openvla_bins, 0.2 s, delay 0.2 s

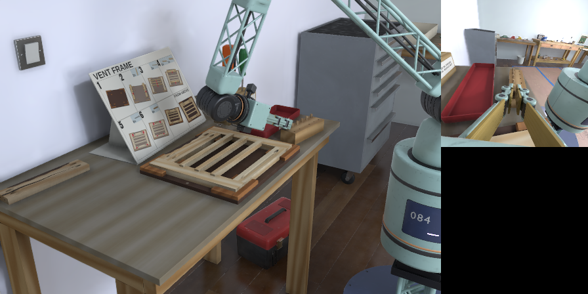R 216 -81 1561, 68 13 72, 67 29 -68, 7. Camera 627, -1 -91 -40

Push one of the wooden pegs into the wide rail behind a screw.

125 106 118 125 127 130 0
